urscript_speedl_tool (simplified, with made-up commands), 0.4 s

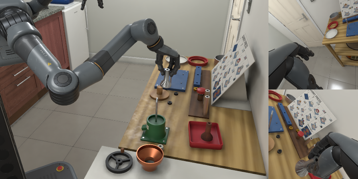R 131 465 951, 1 100 1, 94 -2 33, 12, tips 16 32 123, 24 58 125, 6 62 125, -13 54 121. L -251 330 1546, 0 100 0, -88 0 -47, 96, tips 17 13 122, 29 -106 123, 6 -107 125, -18 -107 121. Camera 705, 0 50 87, 100 1 0

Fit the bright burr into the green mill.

right: speedl(in_tool([-0.138, -0.125, -0.041, 0.00, 0.00, 0.24]), a=5)
right: rq_move(255)
right: set_thumb([0.003, 0.000, 0.000])
right: set_index([0.000, 0.000, 0.000])
right: set_middle([0.000, -0.002, -0.002])
right: set_ring([0.000, 0.000, 0.000])
left: speedl(in_tool([0.000, 0.000, 0.000, 0.00, 0.00, 0.00]), a=5)
left: rq_move(0)
left: set_thumb([0.000, 0.000, 0.000])
left: set_index([0.000, 0.000, 0.000])
left: set_middle([0.000, 0.000, 0.000])
left: set_ring([0.000, 0.000, 0.000])
